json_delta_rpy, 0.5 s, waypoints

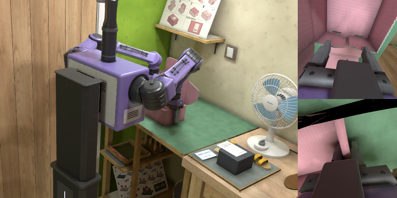R 520 -49 27, -1 -15 -99, -14 -98 15, 23. L 556 163 102, 0 -1 -100, -99 15 -1, 79. Base. Camera -941 -1041 864, 72 58 -38, 66 -75 10

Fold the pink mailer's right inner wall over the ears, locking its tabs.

{"right": {"position": {"x": 2.1, "y": -2.0, "z": -25.1}, "rotation": {"roll": -0.8, "pitch": 0.4, "yaw": 0.1}, "grip": 0.20}, "left": {"position": {"x": 0.9, "y": 4.2, "z": -15.1}, "rotation": {"roll": 0.3, "pitch": 0.2, "yaw": -0.1}, "grip": 0.87}}
